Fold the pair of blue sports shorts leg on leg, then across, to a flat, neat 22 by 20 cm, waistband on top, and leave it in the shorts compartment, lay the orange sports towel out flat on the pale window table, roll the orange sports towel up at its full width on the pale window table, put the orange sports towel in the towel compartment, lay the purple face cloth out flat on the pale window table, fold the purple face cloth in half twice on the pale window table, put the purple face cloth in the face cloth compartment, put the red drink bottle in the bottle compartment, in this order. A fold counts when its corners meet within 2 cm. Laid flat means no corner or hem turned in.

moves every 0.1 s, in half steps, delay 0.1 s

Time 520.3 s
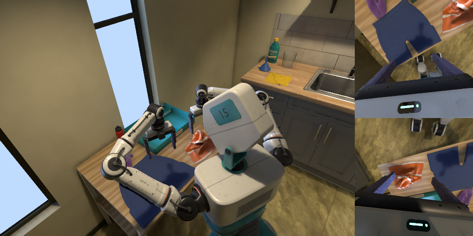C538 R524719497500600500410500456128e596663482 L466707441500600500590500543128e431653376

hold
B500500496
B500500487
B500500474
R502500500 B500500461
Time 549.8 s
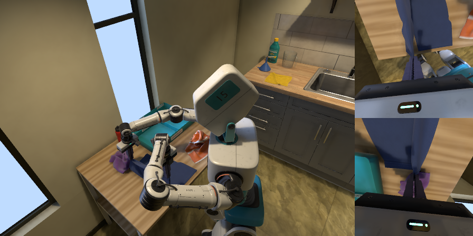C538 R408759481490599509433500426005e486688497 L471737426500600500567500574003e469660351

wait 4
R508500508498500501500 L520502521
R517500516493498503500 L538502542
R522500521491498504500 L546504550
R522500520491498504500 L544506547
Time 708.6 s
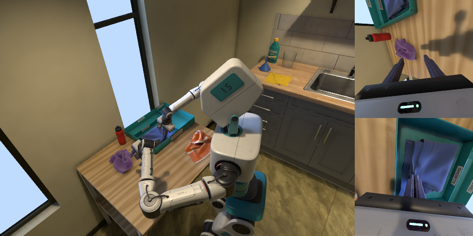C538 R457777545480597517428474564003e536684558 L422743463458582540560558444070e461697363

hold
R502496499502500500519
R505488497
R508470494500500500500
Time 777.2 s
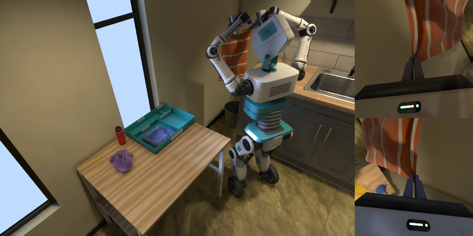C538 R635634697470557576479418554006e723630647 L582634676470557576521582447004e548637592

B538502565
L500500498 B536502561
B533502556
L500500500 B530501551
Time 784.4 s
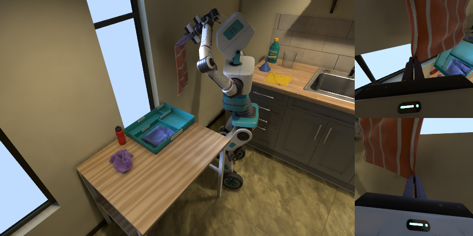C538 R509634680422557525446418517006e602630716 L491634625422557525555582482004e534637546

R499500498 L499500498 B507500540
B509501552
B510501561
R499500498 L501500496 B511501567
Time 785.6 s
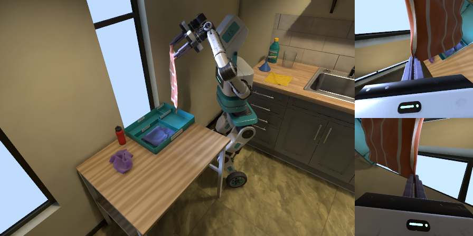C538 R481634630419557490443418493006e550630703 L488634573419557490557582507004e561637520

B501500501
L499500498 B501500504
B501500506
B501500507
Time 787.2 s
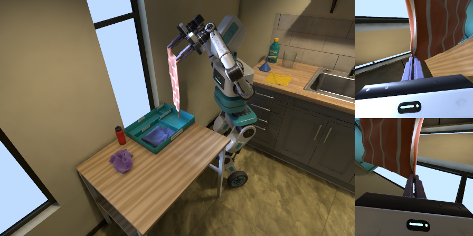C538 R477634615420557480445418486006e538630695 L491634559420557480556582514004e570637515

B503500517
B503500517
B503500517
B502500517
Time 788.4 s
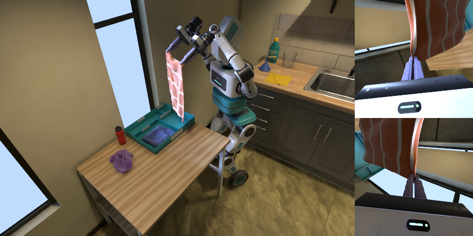C538 R476634596424557468447418478006e523630684 L497634543424557469553582522004e582637511

B502500508
B501500507
B501500506
B501500504
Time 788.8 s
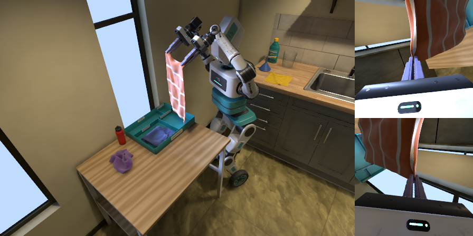C538 R475634593425557466448418477006e521630682 L499634540425557467552582523004e584637510

B500500503
hold
hold
hold
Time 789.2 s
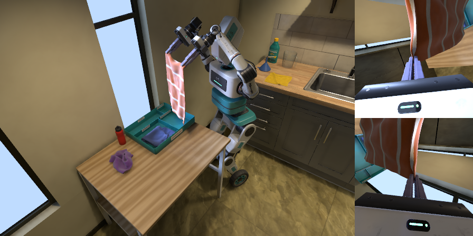C538 R476634591425557466448418476006e520630681 L499634539425557466552582524004e585637510

hold
hold
hold
hold
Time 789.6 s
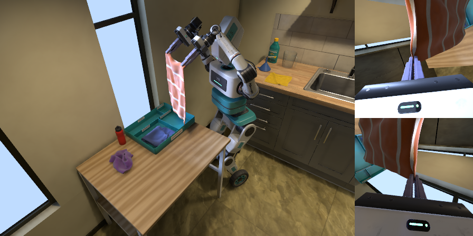C538 R476634591425557466448418476006e520630681 L499634539425557466552582524004e585637510

hold
hold
hold
hold
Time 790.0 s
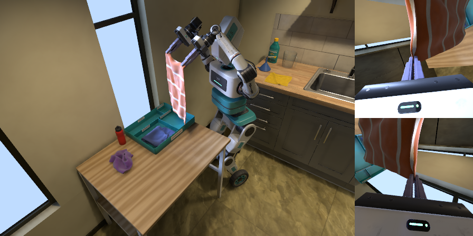C538 R476634591425557466448418476006e520630681 L499634539425557466552582524004e585637510

hold
hold
hold
hold
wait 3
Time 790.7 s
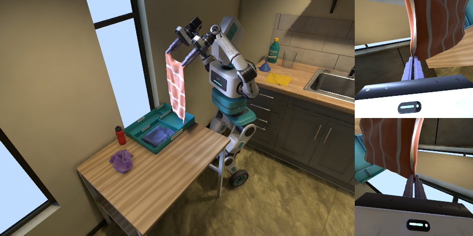C538 R476634591425557466448418476006e520630681 L499634539425557466552582524004e585637510

hold
hold
hold
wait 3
B500500507
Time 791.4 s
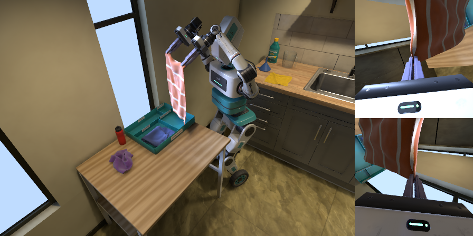C538 R476634591425557466448418476006e520630681 L499634539425557466552582524004e585637510

B500500521
R500500498 B500500537
R501500496 L503500497 B500500551
L503500497 B500500560
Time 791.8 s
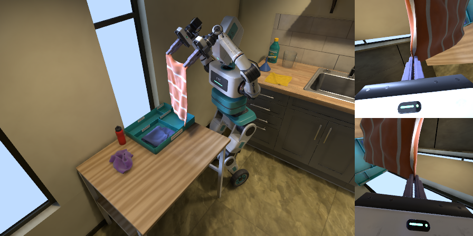C538 R477634584428557461450418473006e516630676 L504634533428557461551582527004e591637510

R502500499 B500500566
B500500567
B500500564
B500500557
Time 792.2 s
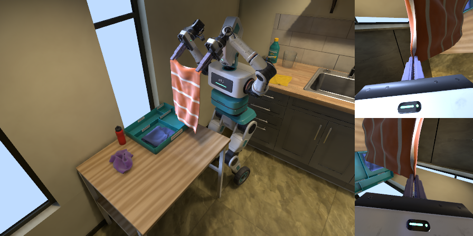C538 R486634561437557448456418464006e506630659 L522634516437557448544582536004e613637510

B500500547
B500500534
R498500501 B500500518
L498500501
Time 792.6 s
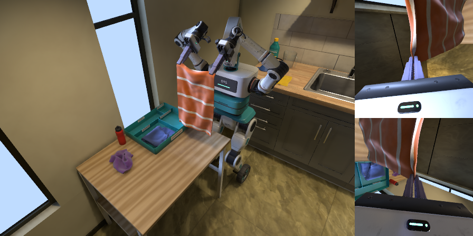C538 R495634545445557439462418458006e500630645 L538634506445557439538582543004e628637514

R497500503
L498500501
hold
hold
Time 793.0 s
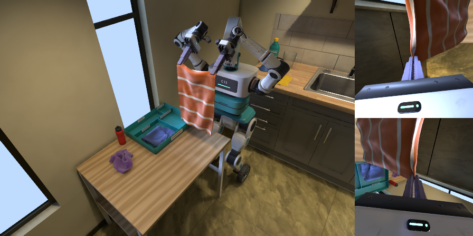C538 R495634545446557438462418457006e500630645 L538634506446557439538582543004e628637514

hold
hold
hold
hold
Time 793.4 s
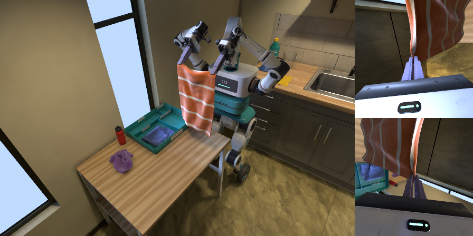C538 R495634545446557438462418457006e500630645 L538634506446557439538582543004e628637514

hold
hold
hold
hold
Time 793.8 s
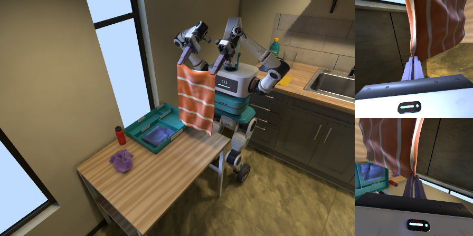C538 R495634544446557438462418457006e500630645 L538634506446557439538582543004e628637514

hold
hold
hold
hold
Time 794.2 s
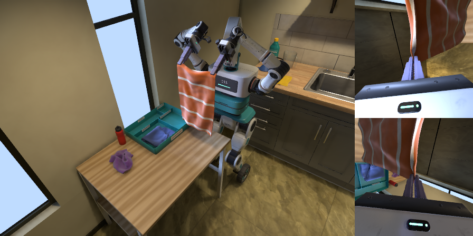C538 R495634544446557438462418457006e500630645 L538634506446557439538582543004e628637514

hold
hold
hold
hold
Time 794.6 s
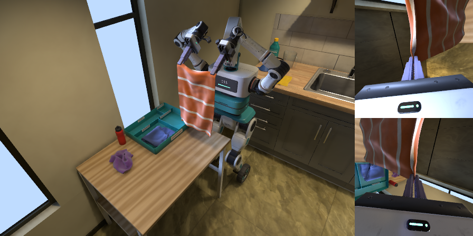C538 R495634544446557438462418457006e500630645 L538634506446557439538582543004e628637514

hold
hold
hold
hold
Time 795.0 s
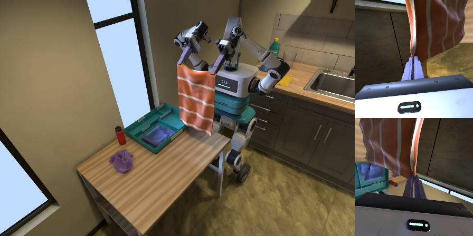C538 R495634544446557438462418457006e500630645 L538634506446557439538582543004e628637514

hold
hold
hold
hold
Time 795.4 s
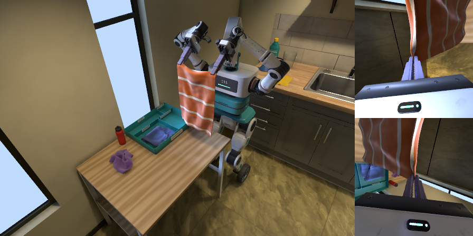C538 R495634544446557438462418457006e500630645 L538634506446557439538582543004e628637514

hold
hold
hold
hold
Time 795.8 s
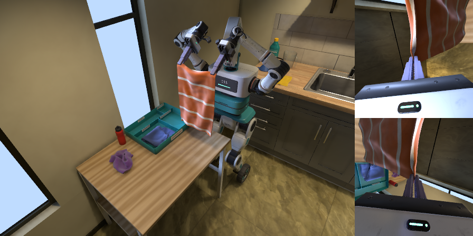C538 R495634544446557438462418457006e500630645 L538634506446557439538582543004e628637514

hold
hold
hold
R479506477497500503500 L479506477497500503500
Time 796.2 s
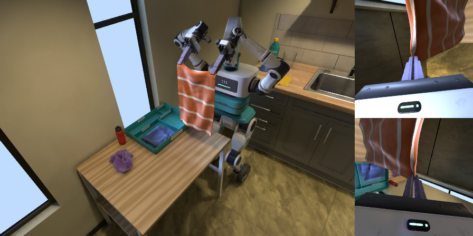C538 R495634544446557438462418457006e500630645 L538634506446557439538582543004e628637514

R457512453495500505500 L457512453495500505500
R448518441495500505500 L448518443494500507500
R450516443492500506500 L449516447492500506500
R453514448492500506500 L454514450492500508500
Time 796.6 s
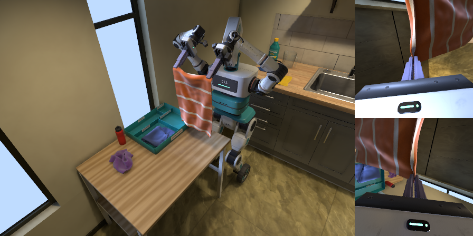C538 R488636536444554437464416460006e497632640 L531636498444554437536584541004e625640511

R453516448492500506500 L452514450492500508500e487516487
R453518446492500506500 L451518446492500506500
R453518446492500506500 L453518446492500506500
R453518448492498506500e489514477 L453518448492500508500
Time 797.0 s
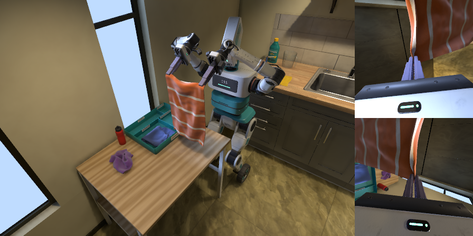C538 R477640524442548434468412464006e494636634 L520640486442548434532588536004e621644508

R453518448492498506500 L453518448492500508500
R453520448492500506500 L454520448492500506500
R455522446492500508500 L454520448492500506500
R455522446490500508500 L453522448492500508500
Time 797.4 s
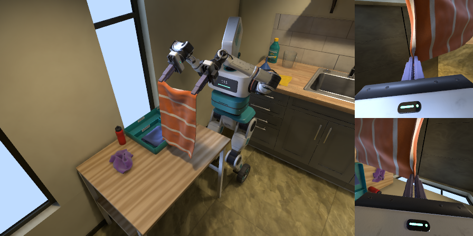C538 R466644512440542432472409469006e491639628 L510644474440542432528591531004e616649505

R454522448490500506500 L452524450492500508500e477522493
R454524450492500506500 L454524448492500508500e479522493
R454524450492500506500 L456522449492502508500e477524493
R454524448492500506500 L454524450492502508500e473526494
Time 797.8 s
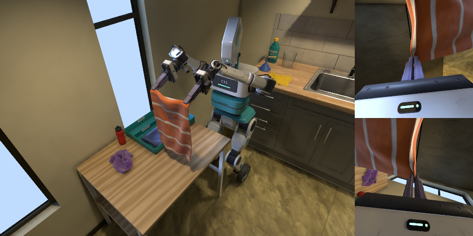C538 R456650501438534430477406474006e489644620 L499650462438535429523594526004e610654504

R454526448492500508500 L454526448492500506500e468528497
R454526448492500508500 L454528448492500506500e467530499
R454528448492500506500 L456528449490500508500e465530500
R456528449492498506500 L456528449490500508500e462530504
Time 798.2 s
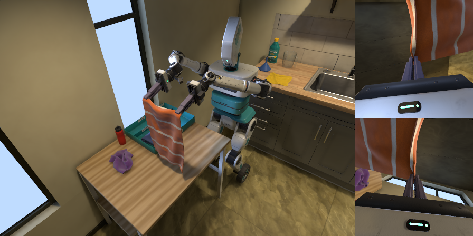C538 R446656489436527428482404479006e489651611 L489656451436528428518596521004e603660503

R456528449492498508500 L454528448492500508500
R454530450490500508500 L454530450492500506500
R459530454490500506500 L459528454492500506500
R476516472 L476516472
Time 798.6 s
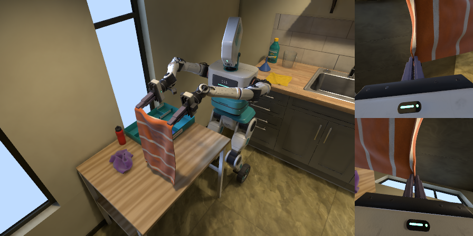C538 R436662478435520426487402485006e490660601 L479662440435521427514598515004e593667505

R494502492 L494504492
hold
L502498500
hold
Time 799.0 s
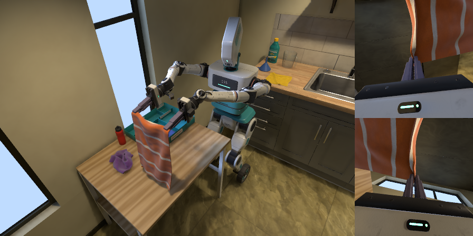C538 R433664474435518426488402487006e491663597 L476664436435518426512598513004e590670507

hold
L500498500498500501500
L498498500
hold
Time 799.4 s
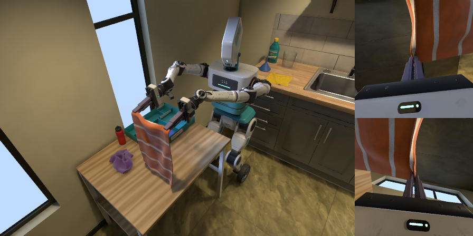C538 R433664474435518426488402487006e491663597 L476664436435517426512598513004e590670507

hold
hold
hold
hold
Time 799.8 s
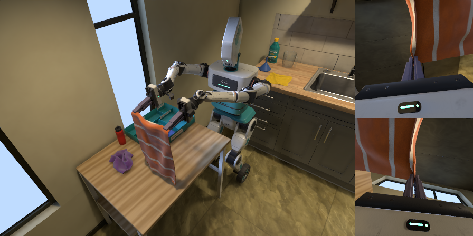C538 R433664474435518426488402487006e491663597 L475664436435517426512599513004e589670507

hold
hold
hold
hold
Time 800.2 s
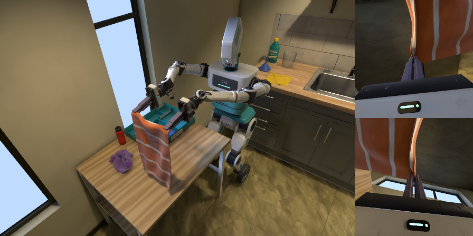C538 R433664474435518426488402487006e491663597 L475664436435517426512599513004e589670507

hold
hold
hold
hold
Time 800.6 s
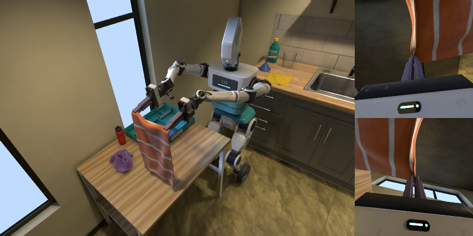C538 R433664474435518426488402487006e491663597 L475664436435517426512599513004e589670507

hold
hold
hold
hold
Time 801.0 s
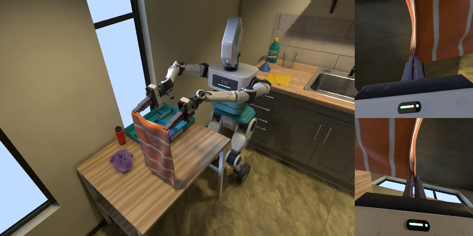C538 R433664474435518426488402487006e491663597 L475664436435517426512599513004e589670507

hold
hold
hold
R511526513502502499500 L513526513502500499500
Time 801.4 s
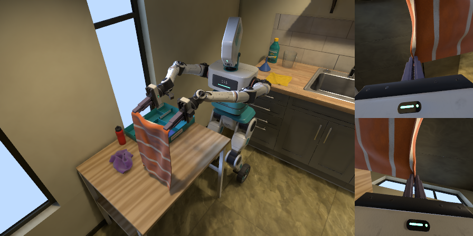C538 R433664474435518426488402487006e491663597 L475664436435517426512599513004e589670507

R523552526505502497500 L526552529505500497500
R531554536508500494500 L533556536508500494500
R534548541510500490500e480480541 L536550541512500491500e544494477
R539542546513500489500 L541544546513500489500e543490481
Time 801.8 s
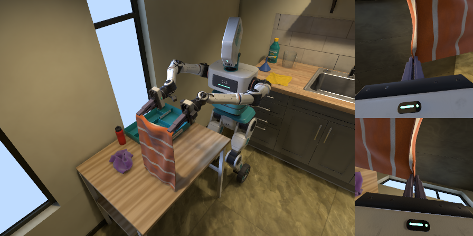C538 R437673479435522427486402484006e487662603 L480673441435521427514598516004e597672501

R542540549513500489500 L544540547513500487500e540490485
R542540549513500489500 L544540547515500487500e536490488
R541542546515500487500 L542542549515500487500
R541544544515500487500 L541546546515500487500
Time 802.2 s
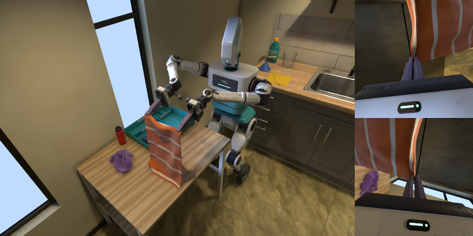C538 R446682489437533429478406475006e483658612 L489682451437533430522594525004e606670498

R539546544513500489500 L539548544513500487500
R537548543513500489500 L539550544513500487500
R538550542513500487500 L537550543515500487500
R538550542513502489500 L538550542515500489500
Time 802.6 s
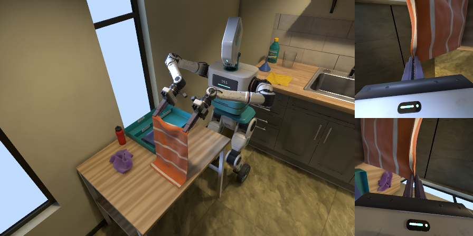C538 R455693499441545433470411466006e481657618 L498692461441545434530589534004e612670495

R538550542515502489500 L538552542513500489500e517498496
R536552541515500489500 L538552542513500487500
R536552541513500489500e497498514 L535552543513500487500
R536552541513500487500e497498514 L536552541513498489500
